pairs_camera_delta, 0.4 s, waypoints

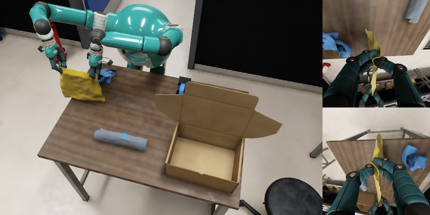R -519 -194 1343, 11 76 64, 27 -65 71, 0, tips 0 -2 145, 12 1 146, -12 5 147. L -341 -156 1316, -25 68 69, -21 66 -72, 0, tips 0 0 143, 12 -4 148, -12 -5 147. Base. Camera 1184, 1 -60 -80

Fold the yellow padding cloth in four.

R: position x=-9 y=+46 z=+6 rotation rx=-3.4 ry=-0.5 rz=+1.3 thumb thumb_x=+0 thumb_y=+26 thumb_z=-17 index index_x=+0 index_y=-20 index_z=-11 middle middle_x=+0 middle_y=-22 middle_z=-12 | L: position x=-9 y=+47 z=+7 rotation rx=+1.0 ry=+0.4 rz=+0.0 grip=+1 thumb thumb_x=+0 thumb_y=-21 thumb_z=-14 index index_x=+0 index_y=+23 index_z=-13 middle middle_x=+0 middle_y=+20 middle_z=-11 | base forward=+0 left=+0 turn_left=+0.0
